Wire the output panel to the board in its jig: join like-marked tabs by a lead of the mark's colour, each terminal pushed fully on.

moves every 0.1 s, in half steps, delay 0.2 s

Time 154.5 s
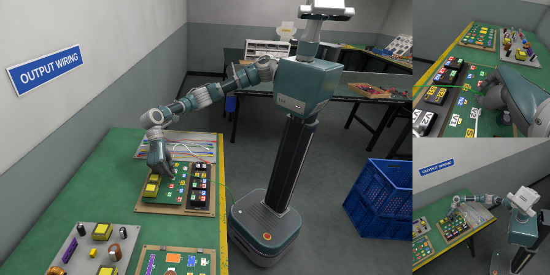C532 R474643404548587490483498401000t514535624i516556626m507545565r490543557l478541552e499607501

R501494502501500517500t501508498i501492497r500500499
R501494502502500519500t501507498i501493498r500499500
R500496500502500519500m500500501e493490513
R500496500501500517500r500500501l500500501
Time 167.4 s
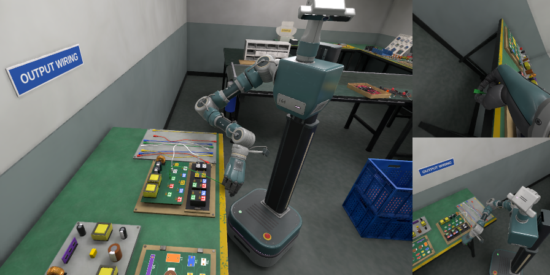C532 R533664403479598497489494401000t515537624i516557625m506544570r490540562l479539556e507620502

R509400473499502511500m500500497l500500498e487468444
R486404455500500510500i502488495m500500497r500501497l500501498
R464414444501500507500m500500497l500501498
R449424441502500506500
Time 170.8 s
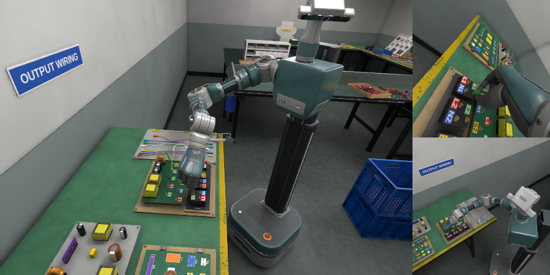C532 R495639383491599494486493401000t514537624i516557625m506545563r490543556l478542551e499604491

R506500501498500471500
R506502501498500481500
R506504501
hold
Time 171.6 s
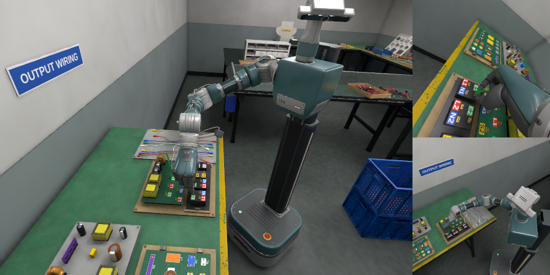C532 R495639383509599492484494401000t513537624i516557625m506545563r490543556l478542551e499605492

hold
hold
R507508499
Rt504512496
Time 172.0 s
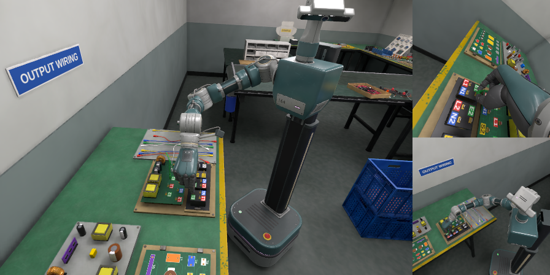C532 R496639383509599492484494401000t512537624i516557625m506545563r490543556l478542551e499605492

R510510500i502487496
R510512500
hold
R507512499
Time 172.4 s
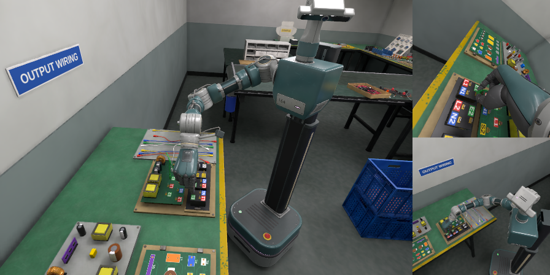C532 R496640383509599492484493401000t512537624i516557625m506545563r490543556l478542551e500605492

R507510499
hold
R507510499503498500500t505515495i503484494
R507510499503492500500t506524490i505475488m500500501l501500501
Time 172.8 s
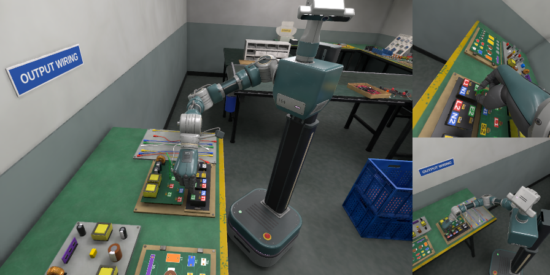C532 R496640383509599492484493401000t512538623i516557625m506545562r490543556l478542551e500605491

R507510499502488499500t506526489i505473487
R507510499
R508514501
R508518501501498502500
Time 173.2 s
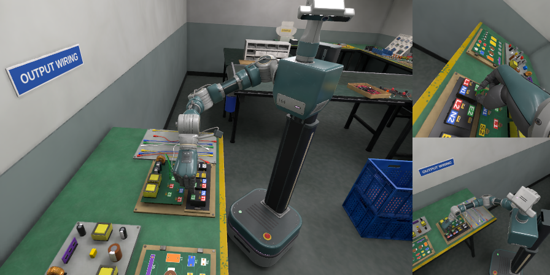C532 R495640382510599493489494401000t512538623i516556625m506545563r490543556l478542551e500605491

R508520501
R508520501
hold
hold
R507508499t506524490i504476489r500499500
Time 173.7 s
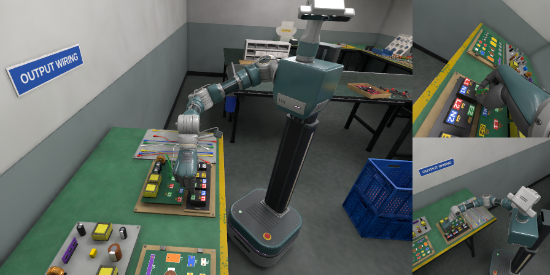C532 R495641383510599492490493401000t512538623i517556625m506545563r490543556l478542551e500605491

R504498499t505513496i502487495m500499504r500500503l500500501
R504498499t504500500i500499499m500497506r500496506l501496505
Rt503496501i499504500m500499506r500498505l500498504
Rt503496500m500500505l500499503
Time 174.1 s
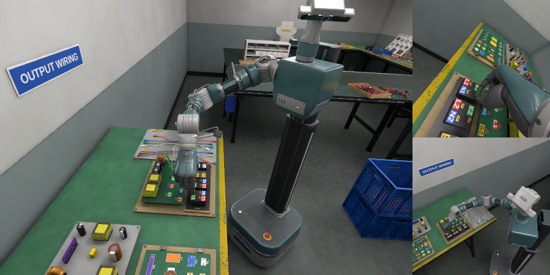C532 R495640382510599493490494401000t513537624i516557625m506543566r490542559l479541553e499605491

Ri499503500m500500505r500500502l500500502
Rm500501505r500500502
Ri500500501m500501506r500500502l500500502
Rt499500500i500499500m499502505r500500502
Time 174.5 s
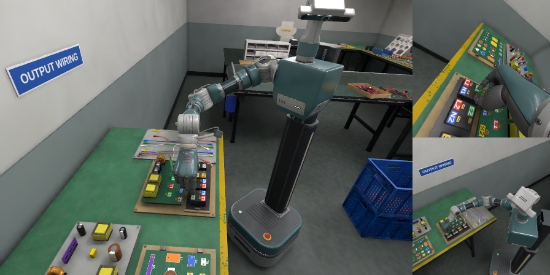C532 R496640382510599493490494401004t516533624i515561625m507543573r490540563l478539557e500605491

Rm499501504r500500502l500500502
R500500500r500500502
Rl501500501
hold
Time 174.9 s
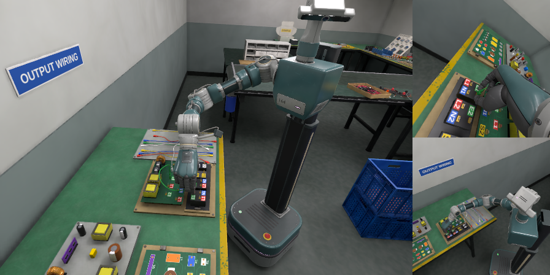C532 R496640382510599493490494401004t515533624i516560625m506544577r490540565l478539559e500605491

R501500502
Rm500500499
hold
hold
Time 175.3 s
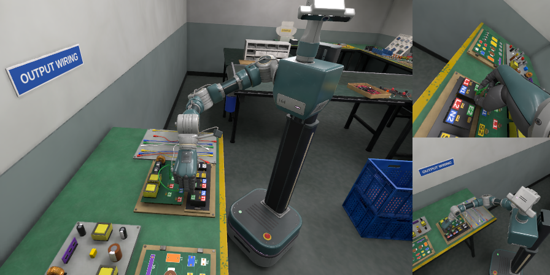C532 R495640383510599493490494401004t515533624i516560625m506544578r490541566l479539559e499605491

R501492502502504499500m501500498
R500480503502508496500
R500478503502508496500m500499498
R501486502i500499500
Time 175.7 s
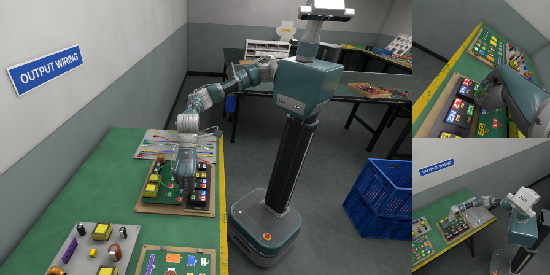C532 R495639383511599494487495401005t515533624i515561626m507544575r490541566l479539559e499604491

hold
hold
hold
hold
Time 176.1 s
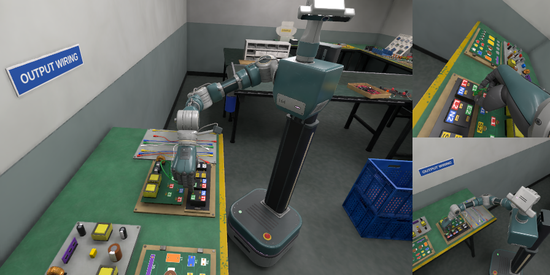C532 R495637383512599494486496401004t515533624i516560626m506544575r490541566l479539559e499603491

hold
R504498499
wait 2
R504500499t500499500i500499500
R505500496498502501500t500504500i500495500
R504500495
Ri501494500
Rt500504501i500498500
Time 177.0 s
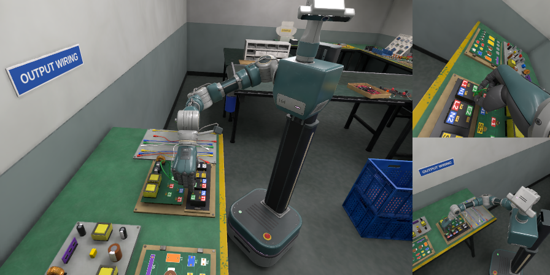C532 R495637383511599493485495401001t515534624i516558626m506544574r490541566l479539559e499604491

Rt500503500
Ri500500499
Rt500503498i501493498m500500499
R504500502t501507497i502488496m500500497r500500497l500500498
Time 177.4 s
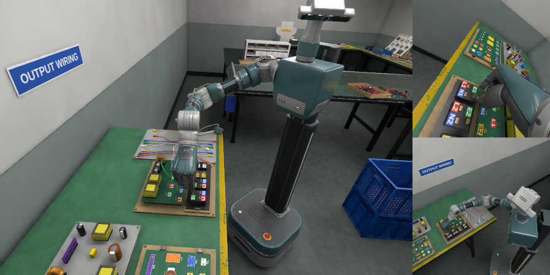C532 R495637382511599493485495401000t515538625i516556626m506544574r490541566l479539559e499604490

R502502503t501509497i502486496
R502504503t501510497m500500497r500500497l501500497
R502506503t501509497i502489496m500500497r500500497e500498503
R502510503t501510497i502488496m500500497l501501498e500498503
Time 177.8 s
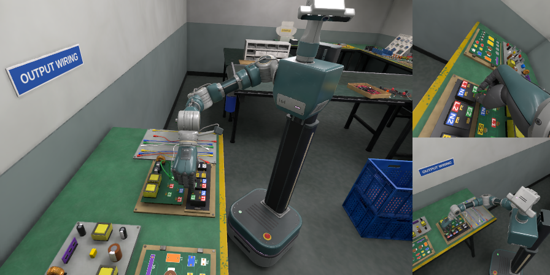C532 R495637382511599493485495401000t515538624i516553626m506544571r490540563l479539557e499604491

R501514502m500500497r500500497l500500498
R502518503m500500497l500500498
R502522503m500500497r500500497l500500498
R502524503
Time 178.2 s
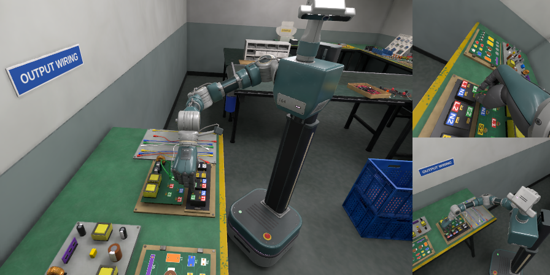C532 R495637382511599492485494401000t515538624i516553626m506544567r490540560l479540554e499603491

R504526502t501511497m500500497r500501498l500501498
R504526505
R505526506
Ri502487495m500501499r499501499l500501499
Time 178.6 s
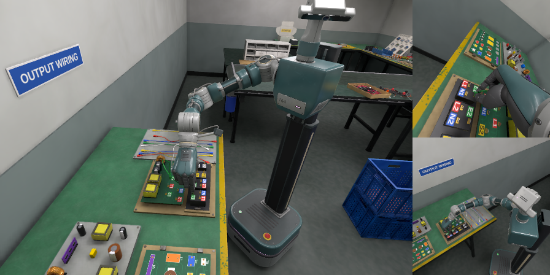C532 R495638382511599492485493401000t515538624i516553626m506544564r490541558l479541552e499604491

hold
hold
R504510502t501509497i502489496m500500501
R503494500t501503499i501496498m500498503r500500503l500500502
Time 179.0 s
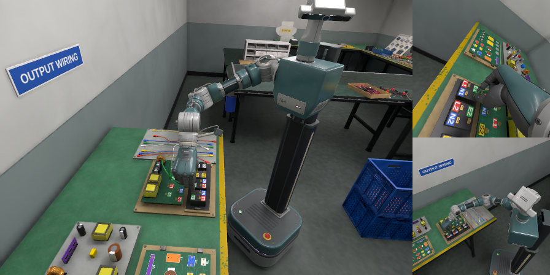C532 R495638382511599492485493401000t515539624i516553626m506545563r490542557l478542551e499604491

R504492499t501497500i500504499m500500506r500499504l501498504
R506494501t500495500i499506499m500499506r500499508l501498507
R505496504t500495500i499507500
R504500505t500497500m500500502r500500505l500499504
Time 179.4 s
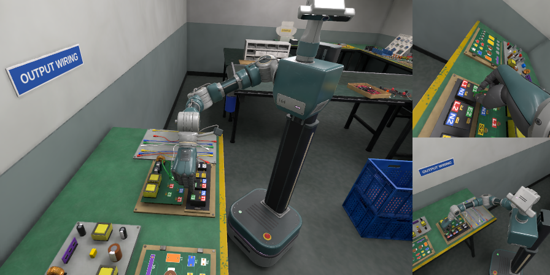C532 R495638382512599493485495401000t515536624i516556625m506544569r490541561l479540556e499603491

Ri499502500m500500502r500500502
R501502502m500500502
Rm500500502
Rm500500502
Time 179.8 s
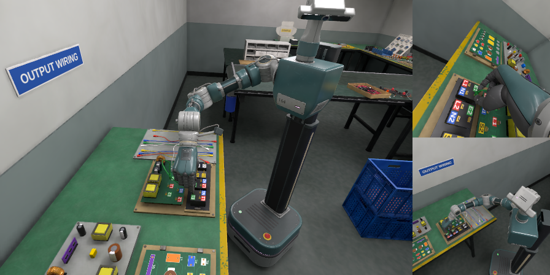C532 R495638383511599493485495401004t515533624i516561625m506543572r490541566l478539560e499604491

R502496499m500500502
R502488499
R503474498
R504456495
R502446493
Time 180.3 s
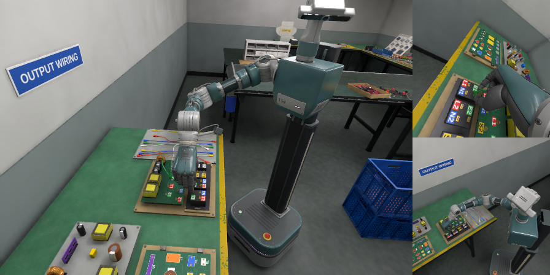C532 R495636383511599493485495401004t515533624i515561625m506543574r490541566l478539560e499603491

R502460493
hold
hold
hold
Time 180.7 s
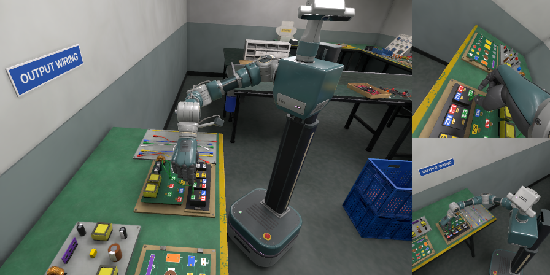C532 R495628382511599493485495401004t515533624i515561625m506543574r490541566l478539560e498599489

Rm499499501r500500502l501500502
Rm500501503r500500503
Rm500501503r499500503l500500502
Rm500501503r499500503l500500502
Rm499501503r500500503l500500502
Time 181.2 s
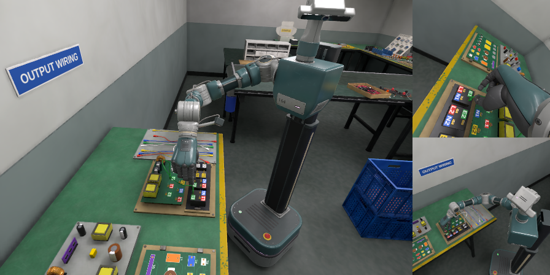C532 R495628382511599493485495401004t515533624i515561625m506544577r490540569l479539562e498599489

Rm499501503l500500502
Rm500501503r500501503l500500502
Rm500501503r500501503l500500502
Rm500501503r500501503l500501502
Rm500501503r500501503l500501502
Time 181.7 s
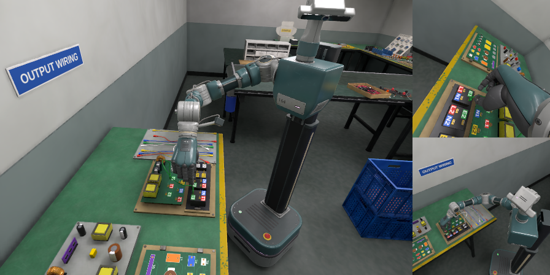C532 R495628382511599493485495401005t515533624i515561625m506545581r489541573l478539565e498599489

Ri500499500m500501503r500501503l500501502
Rm500501503r500501503l500501502
R502492499m500502503r500501503l500501502
R502456496m500501503r500501503l500501502
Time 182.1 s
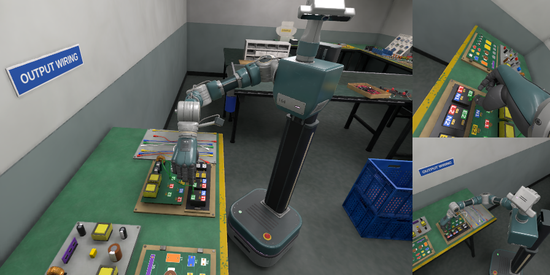C532 R495628382511599493485495401005t515533624i516560625m506546585r489542577l478540567e498599489

R502418493r500501503l500501502
R498400504m500500502r500501503l500501502e484446489
R492410522501500502500m500500502r499501503l500501502e484452505
R479440554501498504500r499501503l500501502e484472538
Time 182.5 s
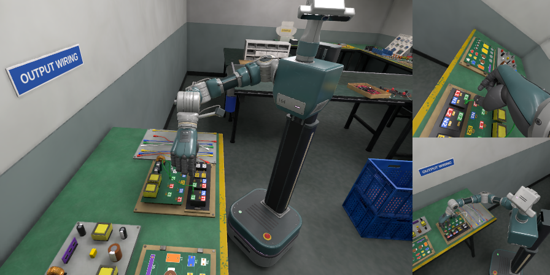C532 R495614381511599493485495401005t515533624i516560625m506547588r489543581l478541570e496592487

R472474582502496506500m500500502r500502503l500501502
R468498596504496505500l499501502
R471506596504494505500m500500502r500501502l499501502
R472510595504494505500l499501502
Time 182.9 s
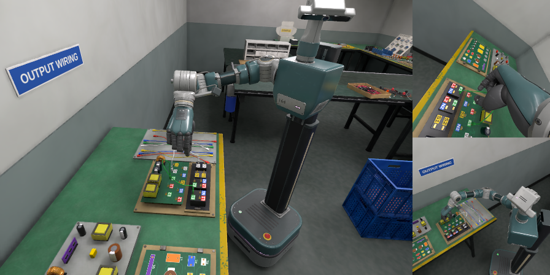C532 R489606397508600494487496401005t515533624i516560625m506547590r489545584l478542572e493589500

R471510596504496505500m500500502l500501502
R469510594505496504500r500500501l500501502
R469510594504496505500m500500502
R469510594504494505500l500500501
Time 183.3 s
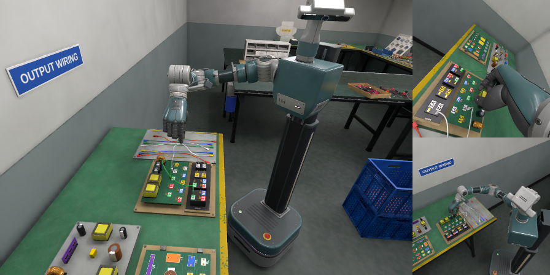C532 R482608418505600497490498400005t515533624i516560625m506547592r489545586l477544575e493590518

R469510597504496505500m500500502r500500501l500500501
R471510596504496505500l500500501e523480586
R473510589504496505500m500500502l500500501
R483504553r500500501l500500501
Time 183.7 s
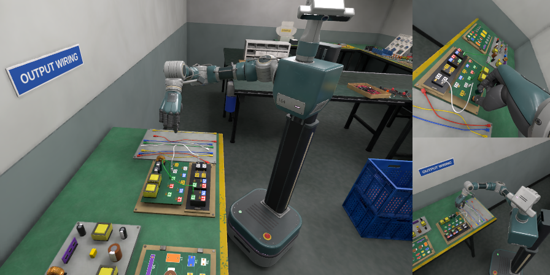C532 R475611438501600499494499400005t515533624i516560625m506547594r489545587l477544576e497587537

R496502518m500500502
Rl500500501
Rm500500502r500500501
Rl500500501
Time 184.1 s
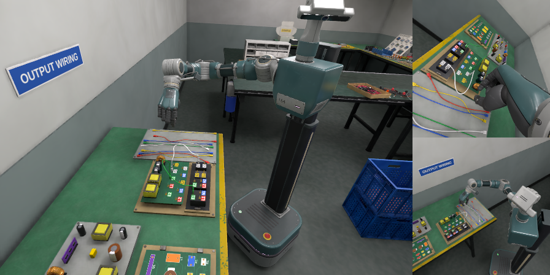C532 R472612446500600500495500400005t515533624i516560625m506547597r489545588l477544577e499585543

Rm500500502r500500501l500500501
R500502500500498503500r500500501
R498506497499498506500m500500502l500500501e503512500
R498512497496498508500r500500501e506522501
R496516498495496509500m500500502r500500501l500500501e509528505
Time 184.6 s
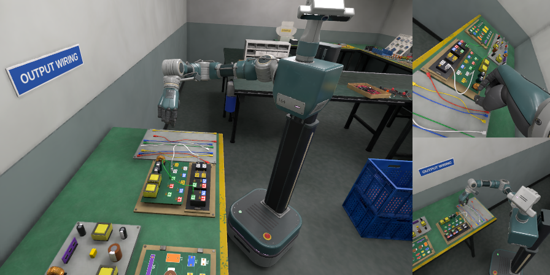C532 R471612445498600500496500400005t515533624i516560625m506547599r489545589l477543579e499586542

R493518501494496512500r500500501l500500501e511532504
R488520501494498515500m500500502r500500501e514536505
R486524505493498518500r500500501l500500501e519540508
R483526511495498519500m500500502r500500501e523542513
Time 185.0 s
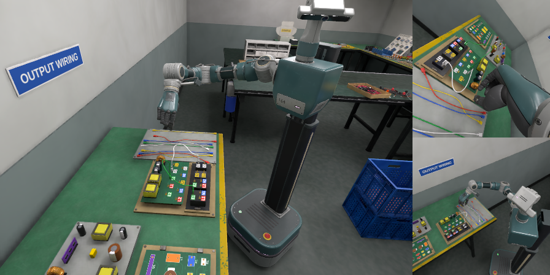C532 R469616445490599495498495400005t515533624i516560625m505547602r489545590l477543580e502593543

R481528517494500522500r500500501l500500501e527544515
R477528523494502522500m500501502r500500501l500500501e530546520
R473528531497502522500r500500501e534544521
R472528539498504524500m500501502r500500501l501500501e538542523
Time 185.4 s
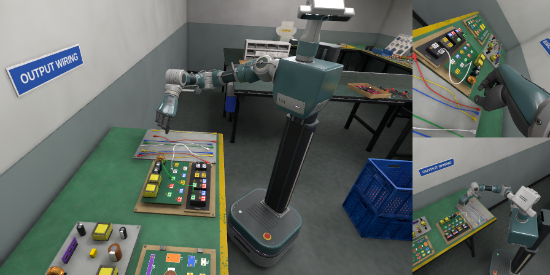C532 R464622449475596491500491400005t515533624i516560625m505547604r489545592l477543581e507602546

R471528548501506524500r500500501l501500501e544542527
R472526555504508525500r500500501e545538529
R472524562506510524500m500500502r500500501l500500501e544530531
R475522565506510524500r500500501l500500501e544524531
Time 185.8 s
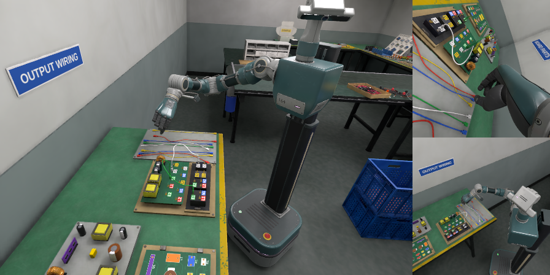C532 R456628459458591493497491400006t515533624i516560625m505548606r489545593l477543582e516611552

R477518566507510522500m500501502r500500501l500500501e543520530
R479514564510508520500m500501502r500500501l500500501e540516525
R482510559511508517500r500500501l500501501e534512521
R488508553509508515500m500501502r500500501l500501501e530508520
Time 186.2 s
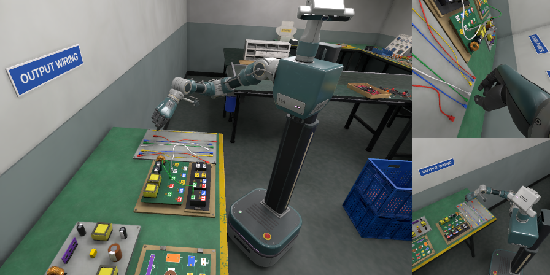C532 R450632473444583500492495400006t515533624i516560625m505548607r489545594l477543584e525615558

R491506545510506513500m500501502r500500501l501501501e525504519
R494504532507504509500r500500501e518502514
R497502520m500501502r500500501l500500501e511502507
Rr500500501l500500501
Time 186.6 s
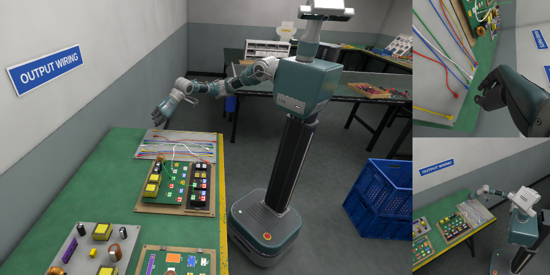C532 R447634483437577508488500401006t515533624i516560625m505548609r489545596l478544585e530617562

R501498502501500502500m500502502r500500501l500500501
Rr500500501l500500501
Rm500502502r500500501l500500501
Rt500502500m500498496r500497495l500497496
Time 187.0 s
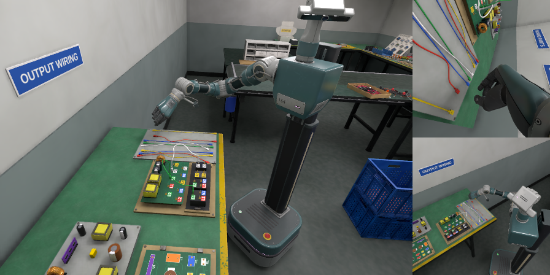C532 R446634484436577508488501401007t515533624i516560625m505549611r489545597l478544586e531617562

R504506499t500505500i500496500m501494466r501495469l501495473
R504518499m501495464
R503528500t500502500i500499500
R503530500t501506499i501495499
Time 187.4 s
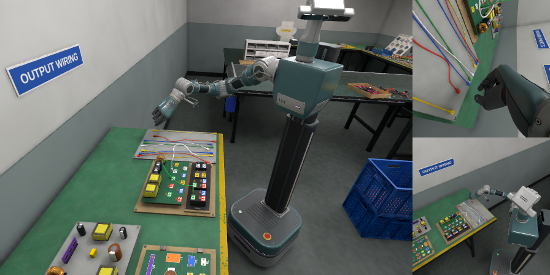C532 R447636484436577509488501401000t515537624i516557625m506543581r490540571l478539563e532618562

R504528502t500501500i500501500
R506526501t500504499i500496499m500500499r500500499
R504528499t500507498i501493498m500500497r500500497l500500497
R503528500i501492497l501500497
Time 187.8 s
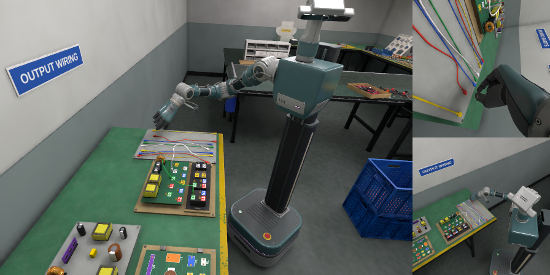C532 R447642485436577508488501401000t515540624i516555625m506544574r490540566l479539559e534620562

R503520500t500496501i500503501m501500500r500500499l501500500
Rt500496501m500500502r500500502l500500502
hold
hold
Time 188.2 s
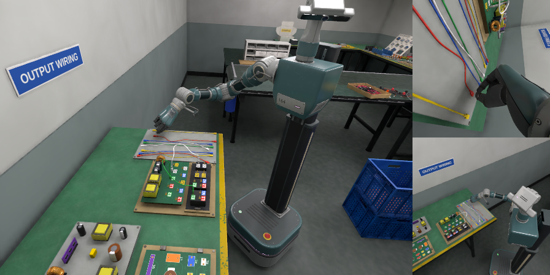C532 R447647485436577509488501401000t515539624i517555625m506544573r490540565l479539558e536621561

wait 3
R502496499
hold
hold
R504512499
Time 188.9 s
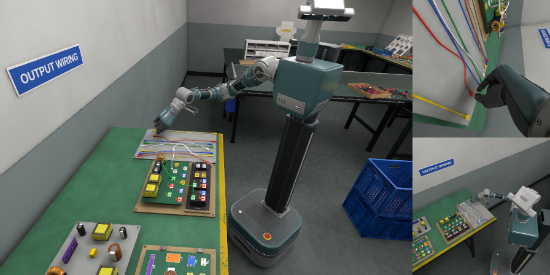C532 R447646485436577509488501401000t515538624i517556625m506544574r490540566l478539559e535621561

R504524499
R498524501
R488516501
R480506500
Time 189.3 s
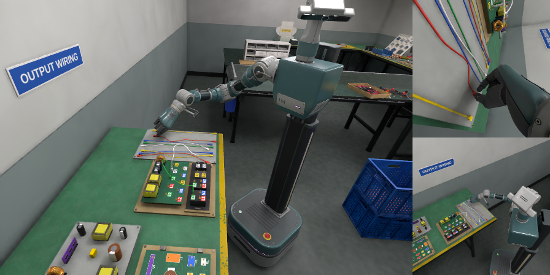C532 R447650485436577509488501401000t515538624i517556625m506544574r490540566l478539559e536622561

R474500500500498500500
R471500502500496500500
R470498503500496500500
R471498502i499500500
